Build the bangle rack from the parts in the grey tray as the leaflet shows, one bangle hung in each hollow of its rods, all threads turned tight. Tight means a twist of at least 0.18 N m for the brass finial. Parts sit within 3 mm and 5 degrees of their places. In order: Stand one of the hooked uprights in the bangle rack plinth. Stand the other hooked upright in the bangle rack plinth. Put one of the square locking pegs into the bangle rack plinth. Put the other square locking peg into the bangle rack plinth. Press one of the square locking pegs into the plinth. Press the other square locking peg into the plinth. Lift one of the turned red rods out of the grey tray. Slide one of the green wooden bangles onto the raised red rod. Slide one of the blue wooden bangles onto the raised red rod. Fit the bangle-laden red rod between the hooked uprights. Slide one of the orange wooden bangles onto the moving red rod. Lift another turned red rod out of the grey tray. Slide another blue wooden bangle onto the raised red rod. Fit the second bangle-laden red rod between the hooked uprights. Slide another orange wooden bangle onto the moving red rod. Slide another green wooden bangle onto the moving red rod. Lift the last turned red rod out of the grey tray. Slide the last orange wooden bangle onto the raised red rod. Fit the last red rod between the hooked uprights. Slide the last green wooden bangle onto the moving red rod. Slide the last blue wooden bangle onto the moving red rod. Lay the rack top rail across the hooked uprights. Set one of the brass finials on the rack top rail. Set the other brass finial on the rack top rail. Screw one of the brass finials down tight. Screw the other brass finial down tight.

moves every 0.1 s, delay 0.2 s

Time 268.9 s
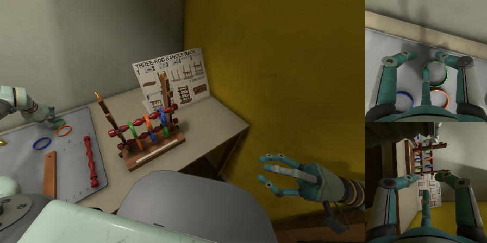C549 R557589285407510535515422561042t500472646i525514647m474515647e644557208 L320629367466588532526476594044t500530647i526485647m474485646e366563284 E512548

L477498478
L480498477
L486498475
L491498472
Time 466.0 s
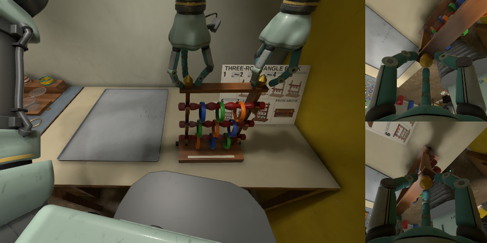C549 R557549335500600500520500402040t500472647i524514647m476514647e601497280 L504549334500600500594500465040t500528647i525486646m476486647e436496316 E510548

L499499499500524500500
L500499499500517500500
R499498499500499500500
hold
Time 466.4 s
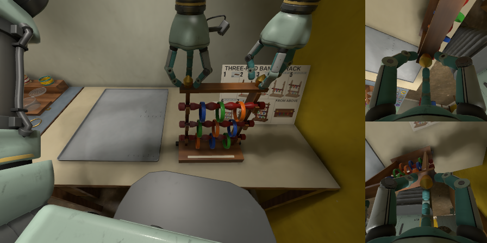C549 R557549335500600500570500429040t500472647i524514647m476514647e601497280 L504549334500600500578500437040t500528647i525486646m476486647e436496316 E510548

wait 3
L499499499
hold
hold
Lt500489500i492504501m508505500
hold
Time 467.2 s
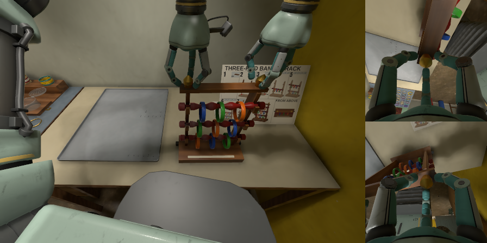C549 R557549335500600500571500429040t500472647i524514647m476514647e601497280 L504549334500600500573500432040t500528647i525486646m476486647e436496316 E510548

Li492505500m508504500
Lt500496500m504502500
Lt500495499i493504498m505503499
Lt500493498i490506497m507504498
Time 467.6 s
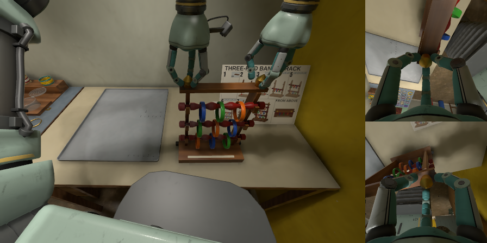C549 R557549335500600500571500429040t500472647i524514647m476514647e601497280 L504549334500600500573500432025t500519647i518489648m482490647e436496316 E510548

Lt500492496i488508495m509506496
Lt500490495i487509494m511507495
Lt500489494i486509492m513507493
Lt500488494i486509493m514507493
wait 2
Rt500511500i492495500m509495500
hold
Ri492495500
Rt500505499
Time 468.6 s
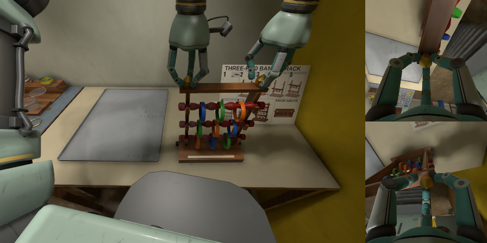C549 R557549335500600500571500429036t500475647i523513647m477513647e601497280 L504549334500600500573500432023t500519647i517490648m483491647e436496316 E510548

Rt500507498i493495499m505498499
Rt500509497i490494497m507496498
Rt500510496i487492495m509495497
Rt500511494i486491493m511494495
Rt500513493m512493494
Rt500514492m513493493
hold
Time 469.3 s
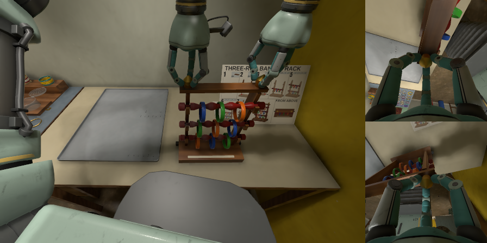C549 R557549335500600500571500429023t500481647i517510648m483510648e601497280 L504549334500600500573500432023t500519647i517490648m483491647e436496316 E510548

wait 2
R500499498500512500500 L500499499500512500500
R500499498500523500500e498498500 L500499499500523500500
R500499499500532500500 L499499499500532500500
R500499499501532500500 L499499499500532500500t500497500i498504498m505499499
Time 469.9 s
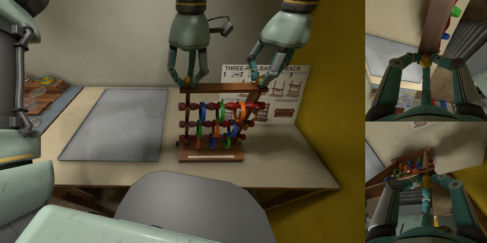C549 R557549335500600500565500424022t500481646i518509648m484510647e601497280 L504549334500600500568500427023t500519647i517489648m483492647e436496316 E510548

R500499499501523500500t500502500i495501498m500496499 L499499499500523500500t500496500i498507497m508497498
Rt500502501i491503496m499491499 Lt500494499i498511496m511495497
Rt500503501i488506496m499487498 Lt500492497i496513495m513495495
Rt500506500i485506495m501485497 Lt500490495i494514494m514498494
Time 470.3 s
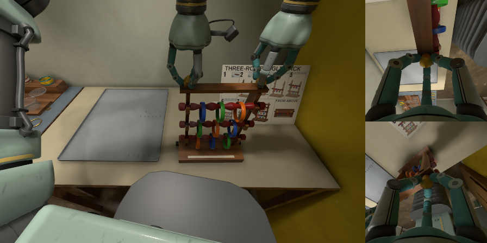C549 R557549335500600501537500407024t500481647i519507648m485513647e601496280 L504549334500600500540500408024t500520648i517489647m482491648e437496316 E510548

Rt500509498i485502494m506488495 Lt500489494i490511494m513504494
R499499499500502500500t500511495i488495494m511494495 L499499498500502500500
R499499498499512500500 L499499499500512500500
R499499498499523500500 L499499499500523500500t500499499i494490501m496511500
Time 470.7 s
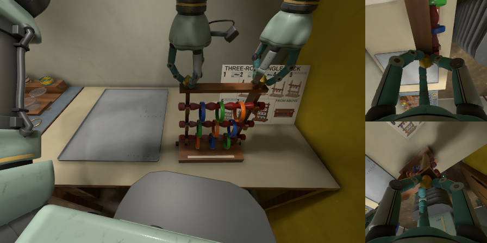C549 R557549335500600501536501407023t500481649i511517646m480500646e601496280 L504549334500600500539500408023t500518647i519498646m488483646e437496316 E510548

R500499498500531500500t500501497i505488501m507511500 L499499499500531500500t500498500i494489502m497513501
R500499499500532500500t500503496i503487501 L499499499500531500500t500496499i493489502m499514500
R500499499500522500500t500504495i501486500m507510499 L498499498500522500500t500492498i491491500m502516497
R500499499500511500500t500507496i497484498m510508498 L499499499t500490497i491497498m507512495
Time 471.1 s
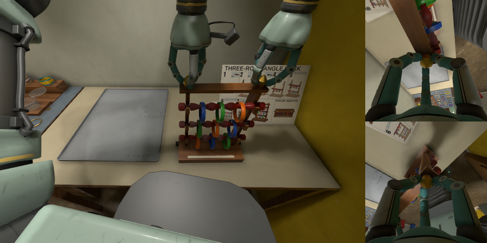C549 R556549335500600500509500400024t500480647i516513647m482507647e601496280 L504549334500600500513500401025t500520648i516489648m481490648e437496316 E510548

R500499499t500510497i493487496m509503497 Lt500490496i493505496m511504495
Rt500513498i488493494m506496497
hold
Rt500500499i488506498m498489499 Lt500497499i497511498m509493499
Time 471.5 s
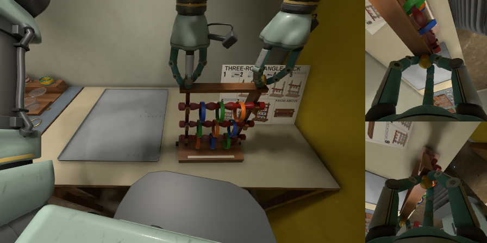C549 R557549335500600500495500400024t500481646i520499648m490518646e601496280 L504549334499600500498500400023t500517647i513483648m481501647e437496316 E510548

Rt500504497i483501495m505485496 Lt500492496i491515494m515497495
Rt500510494i478497490m512483491 Lt500487494i485518490m521501491
Rt500514494i477497490m516484490 Lt500485493i482518488m523503489
Ri479498490 Li482517488
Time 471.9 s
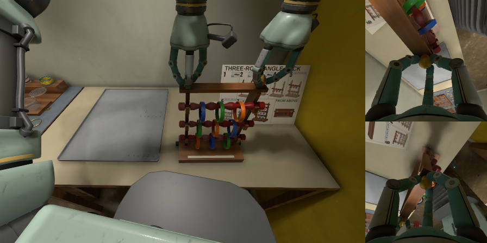C549 R557549335500600500494500400022t500480647i518499647m487516647e601496280 L504549334499600500498500400022t500517647i514484648m481500647e436496316 E510548

Rt500513494m515485491
hold
Ri479498491
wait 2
Rt500507497i490498496m508492496 Lt500493497i490508495m511502496
Rt500501500i499500500m501500500 Lt500499500i499500500m501500500
Rt500498500i501501500m499501500 Lt500501500i501499500m499499500
Rt500497500i502502500m497501500 Lt500502500i503499500m498498500
Rt500497499i502503499m496501499 Lt500503499i503499499m498497499
Rt500493500i508509499m492501500 Lt500507499i507499499m495493499
Rt500485500i517515498m485503500 Lt500516499i513497499m490485500
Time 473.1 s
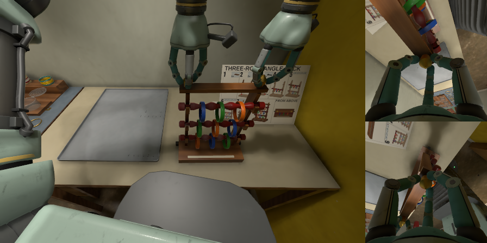C549 R557549335500600500495500400027t500478647i521499647m486517647e601496280 L504549334499600500499500400027t500520648i515483648m478500647e436496316 E510548

Rt500485500i515518499m483503500 Lt500519499i517496499m487484500
Rt500491500i508513500 Lt500512500i513498500m491488501
Ri501507501m493501500 Li507499500
Rt500499500m497500500 Li503500500m499497500
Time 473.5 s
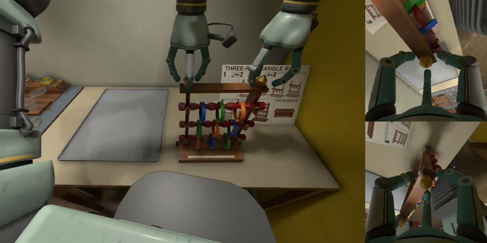C549 R557549335500600500495500400057t500463647i534515646m471520646e601496280 L504549334500600500499500400056t500537646i529480647m468485646e437496316 E510548

hold
R500499498500492500500 L498499499500492499500
R502499498500476500500 L497499500500477499500i500501500
R503498497500463500500 L495499501500463500500
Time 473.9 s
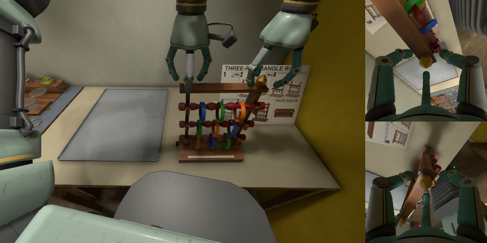C549 R557549335500600500495500400062t500461647i534520647m467520646e601496280 L504549334500600500499500400063t500539647i534480647m466481647e437496316 E510548

R503498497501455500500 L495499501500455500500
R504499496501454500500 L494498501500453500500
R504499496500453500500 L494498501500454500500
R504499496500454500500 L494498502500454500500
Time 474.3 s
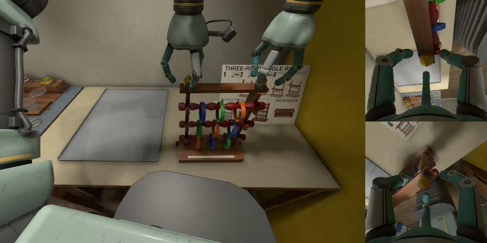C549 R558549334500600500539500408062t500461647i534520647m466520646e602496279 L503549335500600500542500409062t500539647i534481647m466481647e435497316 E510548

R503499496500454500500 L494499502500454500500
R503499497500462500500 L495499501501462500500
R501498498500477500500 L497499500500477500500
hold
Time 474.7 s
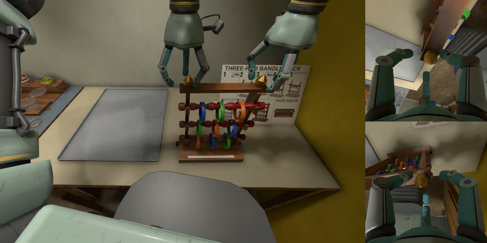C549 R559549333500600500582500443062t500461647i534520647m466520646e603497278 L501549336500600500584500446062t500539647i534481647m466481647e434497316 E510548

L499499499500498500500
hold
hold
Lt500487500i493504502m506503502
Li494503502
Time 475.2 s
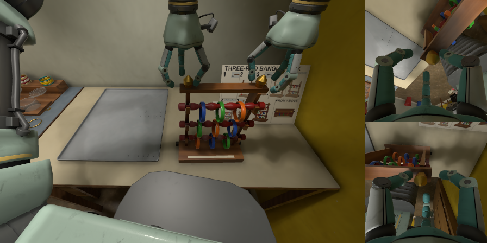C549 R560549333500600500589500455062t500461647i534520647m466520646e604497278 L500549336500600500591500458062t500539647i534481647m466481647e433497316 E510548

Lt500487499i494503502m506503502
L499499499t500485498i494504502m506503502
R499499499 Lt500483496i493504501m507504501
Lt500481494i491505499m508505500
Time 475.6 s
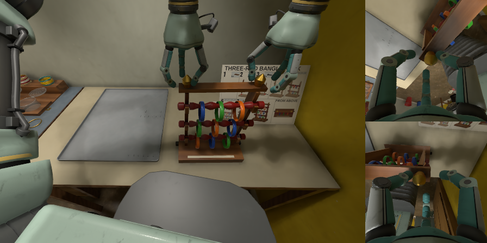C549 R560549333499600500589500454062t500461647i534520647m466520646e603497278 L501549336500600500591500458049t500531648i529483649m471483649e433497316 E510548

Lt500483493i490506498m509506499
Rt500502500 Lt500486493i490506498m510506499
Rt500503500 Lt500491494i490506498m510506498
Lt500497495i490506497m511506497
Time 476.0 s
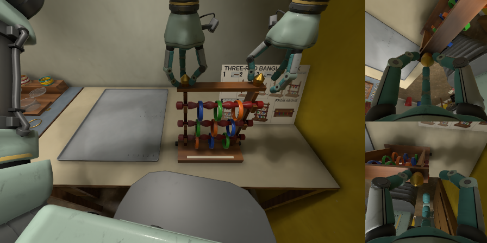C549 R560549333499600500589501454064t500459647i534520647m466520646e603497278 L501549336500600500591500458030t500522647i519489649m480488649e433497316 E510548

Lt500501496i489506496m512506495
Lt500502498
Rt500499500 Lt500499500
Lt500496502i493504497m506503497
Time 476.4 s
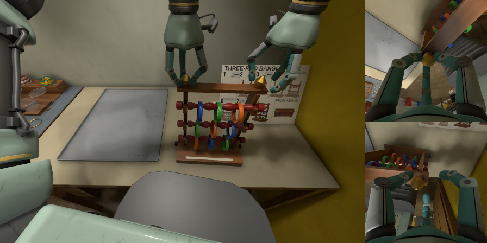C549 R560549333499600500589500454062t500462647i534520647m466520646e603497278 L501549336500600500591500458023t500527645i515492649m487494648e433497316 E510548

Rt500508500i494496500m507495501 Lt500492503i495505498m504503498
Rt500513500i494497502m506496502
Rt500511500i494497502m506496502
Ri494497502m506496502
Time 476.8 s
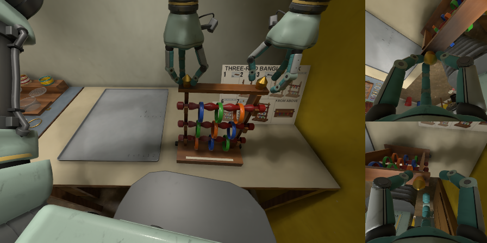C549 R560549333500600500589500454059t500463647i533519647m468519647e604497278 L501549336500600500591500458020t500531648i511493648m491494647e433497316 E510548

Rt500506499i494496502m506496502 Lt500495496
Rt500508498i493496501m507496501 Lt500496496
Rt500509497i491495499m509495499 Lt500496495
Rt500508497i490494498m510494498 Lt500491494i494505497
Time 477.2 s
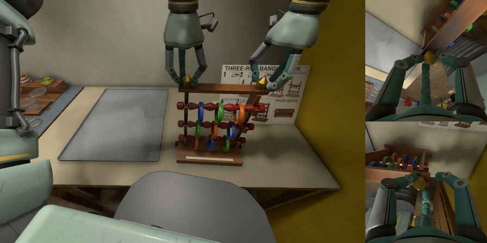C549 R560549333499600500589500454042t500472647i526515650m475514649e604497278 L501549336500600500591500458020t500531649i511493648m491494647e433497316 E510548

Rt500507496i490494497m510494497 Lt500486493i493504497
Rt500505497i490494497m510494497 Lt500480493i493504497
Rt500503498i490494497m510494497
Rt500503498i493496498m508494497
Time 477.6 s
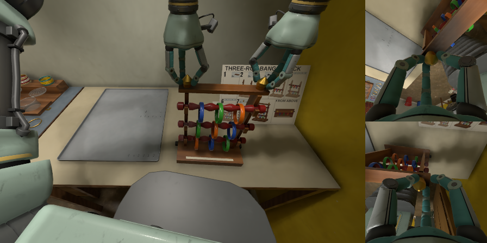C549 R560549333500600500589500454025t500475646i515509648m484510649e604497278 L501549336500600500591500458019t500532646i509494648m491495647e433497316 E510548

Rt500503499 Lt500494501
Rt500504500 Lt500492502
Rt500494500i507504500m502499498 Lt500491502
Rt500488499i506504500m497502499 Lt500486499
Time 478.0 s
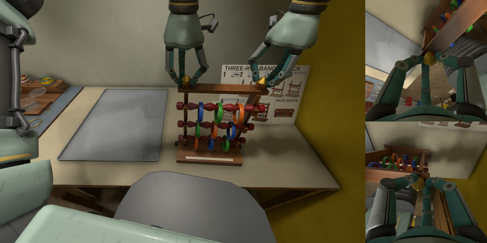C549 R560549333499600500589500454015t500473646i506503646m491508647e604497278 L501549336500600500590500457019t500530647i509492648m491493647e433497316 E510548

Rt500490498i507504501m493503500 Lt500483495
Rt500491499i507504501m493503500 Lt500484493
Rt500498501m494502501
Rt500501501m497500500
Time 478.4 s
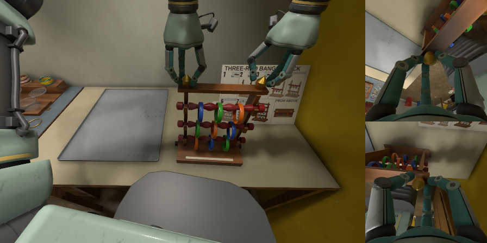C549 R560549333499600500589500454027t500463645i511507646m489509646e604497278 L501549336500600500591500458019t500529650i509492649m491492648e433497316 E510548

hold
Rt500502501
hold
hold
Rm500499500
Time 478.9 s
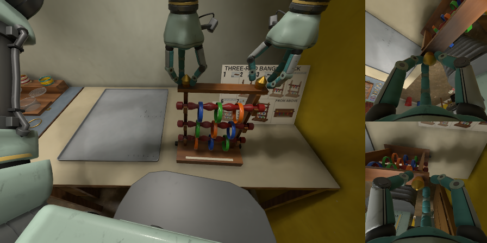C549 R560549333499600500589500454034t500462647i517510646m484510647e604497278 L501549336500600500591500458019t500528649i509491649m491492648e433497316 E510548

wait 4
R498499499
hold
hold
R496499497
R495499495
R493498493
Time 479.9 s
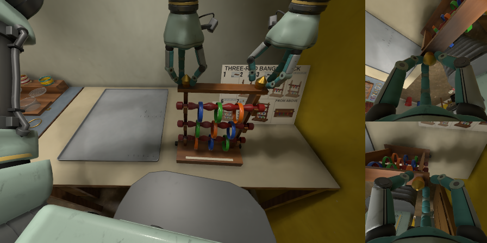C549 R560549333499600500589500454034t500463647i517510646m484509647e603497278 L501549336500600500591500458019t500528649i509491649m491492648e433497316 E510548

R493498493
hold
R497499497
hold
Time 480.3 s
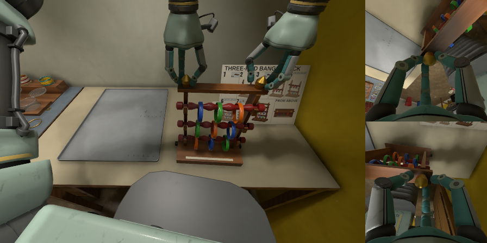C549 R558549331500600500589500454034t500463647i517510646m484509647e603497278 L501549336500600500591500458019t500528649i509491649m491492648e433497316 E510548

hold
Rt500511500i494496501m506496501
hold
Ri493496500m508496499
Rt500506499i491495498m509495497
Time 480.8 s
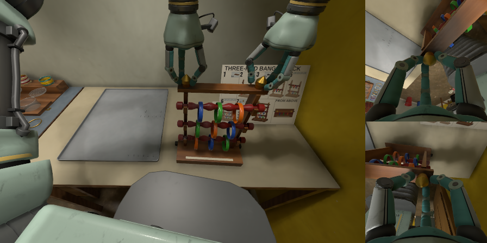C549 R557549331499600500589500454027t500468647i514508647m486508647e604497278 L501549336500600500591500458019t500528649i509491649m491492648e433497316 E510548

Rt500508497i490494496m511494495
Rt500511497i490494496
Rt500514496i491494496
Rt500516494i492494496m509494496
Rt500518493
Rt500519492
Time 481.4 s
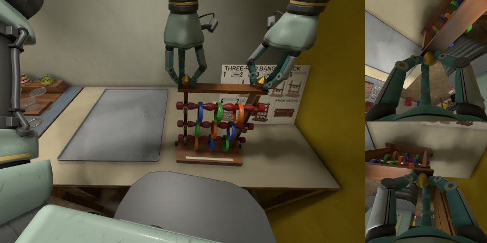C549 R557549331499600500589500454020t500471648i511507649m489507648e604497278 L501549336500600500591500458019t500528649i509491649m491492648e433497316 E510548

hold
hold
L498499500500506500500
L498499500500513500500
L499499500500518500500
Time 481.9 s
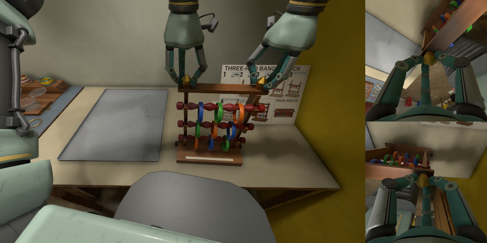C549 R557549331500600500589500454020t500473647i511508649m489508649e603497278 L501549336500600500591500458019t500529649i509492649m491492647e433497316 E510548

L499499500500520500500
L499499500500520500500
L498499500500519500500
L498499500500514500500
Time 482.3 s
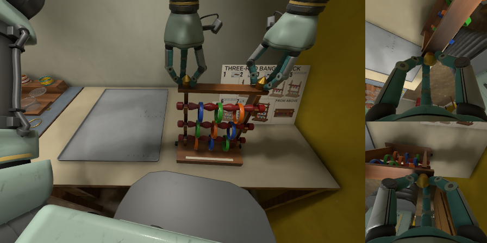C549 R557549331500600500589500454020t500473647i510508649m489508649e603496278 L501549337500600500581500442019t500529649i506491648m489493648e434497316 E510548

hold
hold
hold
hold
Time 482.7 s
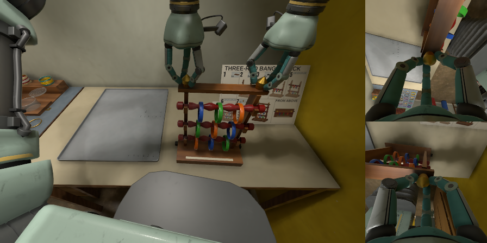C549 R557549331500600500589500454020t500473647i511508649m489508649e603496278 L501549337500600500570500429019t500528649i505490648m488494648e434497316 E510548

hold
hold
hold
hold
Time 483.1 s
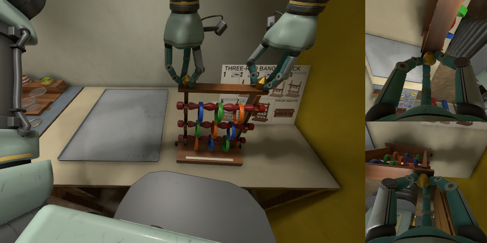C549 R557549331500600500589500454020t500473647i511508649m489508649e603497278 L501549337500600500570499428019t500528649i505490648m488494648e434497316 E510548

hold
R499498498500506500500
R499498498500512500500
R499498497501517500500
R498498497501517500500
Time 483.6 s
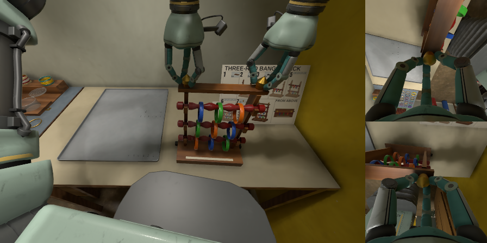C549 R557549331500600500587500451020t500473647i511508649m489508649e603497278 L501549337500600500570499428019t500528649i505490648m488494648e434497316 E510548

R499498498501513500500
hold
hold
hold
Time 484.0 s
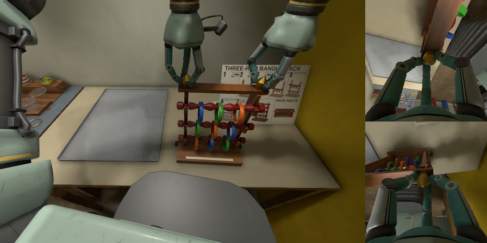C549 R557549331500600500577500437020t500473647i513507649m492509648e604496278 L501549337500600500570499428019t500528648i506490648m489494648e434497316 E510548

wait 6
Rt500510500
Rt500512500
Rt500513499
Rt500518495
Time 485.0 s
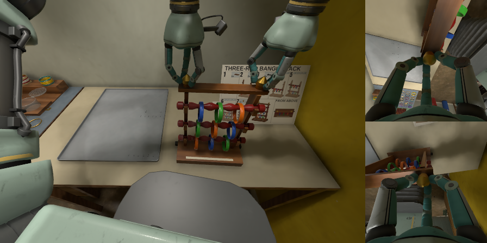C549 R557549331500600500577500436020t500473648i514507649m492509648e604496278 L501549337500600500570499428019t500528648i506490648m489494648e434497316 E510548

Rt500523490
Rt500524489
hold
hold
hold
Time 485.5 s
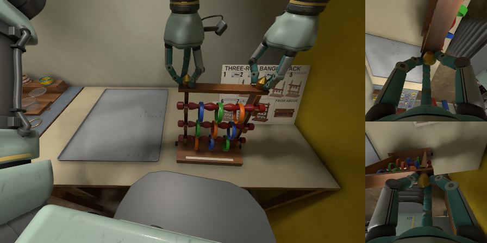C549 R557549331500600501577501436020t500475649i513508650m492511649e604497278 L501549337500600500570499428019t500528648i506490648m489495648e434497316 E510548

R500499498499508500500
R500499498499514500500
R500499498500514500500
hold
Rt500504498
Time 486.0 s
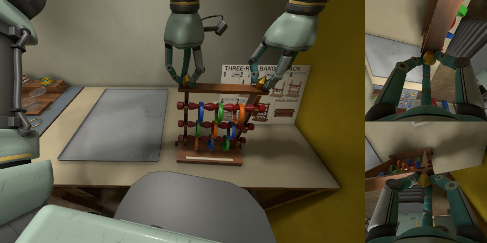C549 R557549331500600500570500429020t500476649i514508650m493512648e604497278 L501549337500600500570499428019t500528648i506490648m489495648e434497316 E510548

Rt500507495
Rt500510494
Rt500515493
Rt500521490i489496495m506491495
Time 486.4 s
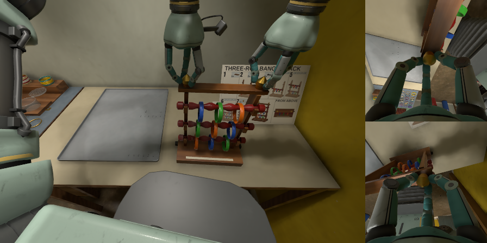C549 R557549331500600501567501426020t500472648i514506649m493510648e604497278 L501549337500600500570499428019t500528648i506490648m489494648e434497316 E510548

Rt500523489m507491495
Lt500513499i506496500m494496500
Lt500511498
Lt500510498i506496500m494496500
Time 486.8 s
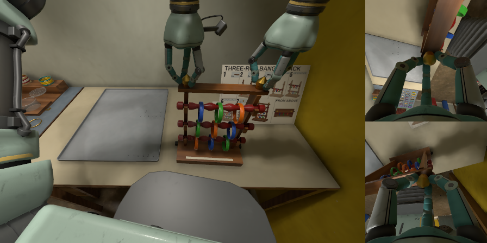C549 R557549331500600500567500426020t500474647i513507649m492511648e604497278 L501549337500600499570499428019t500529648i506490648m489494648e434497316 E510548

Lt500506499i507498499m494496499
Lt500499500i508500499m494496499
Lt500497500i508500499m493496499
Lt500496500i509498500m492495500
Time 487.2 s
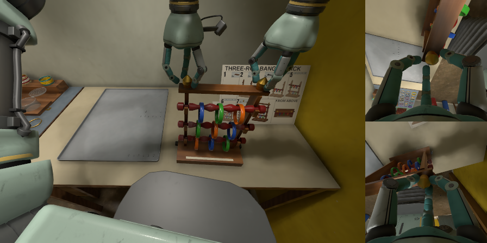C549 R557549330500600500567500426020t500476646i513509649m492513649e604497278 L501549337500600500570500428038t500541646i513487647m482490647e434497316 E510548

Lt500497500i510497500m491495500
Lm491494500
Li505498500m492495500
Lm495497500
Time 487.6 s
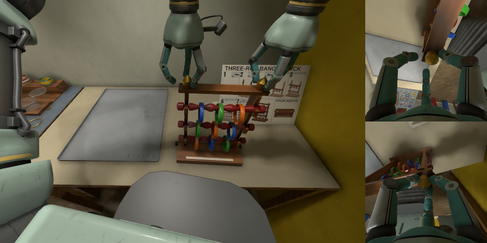C549 R557549331500600500567500426020t500476646i513509649m492513649e604497278 L501549337500600500570500428049t500537647i524485646m472484646e434497316 E510548

hold
hold
Rt500491500i507504500m494503500
Rt500489499i506504499
Rt500490498i506504499m494504499
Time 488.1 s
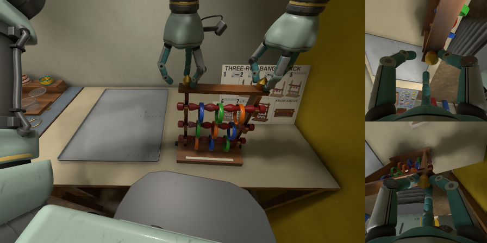C549 R557549331500600500567500426020t500476646i513509649m491513649e604497278 L501549337500600500569500428056t500536647i527484647m466480647e434497316 E510548

Rt500490500i509505501m494504499
Rt500496501i510505501m492503499
Rt500499502i508504500m490501500
Rt500502501i507503498m490499500
